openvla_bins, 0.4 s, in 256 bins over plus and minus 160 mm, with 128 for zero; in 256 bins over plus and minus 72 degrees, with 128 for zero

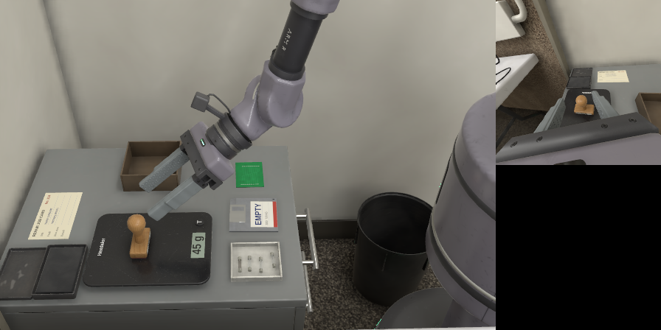R -161 55 889, -78 61 16, -33 -61 72, 62. Camera 757, 0 -76 -66

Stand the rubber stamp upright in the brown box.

126 128 131 129 128 129 143
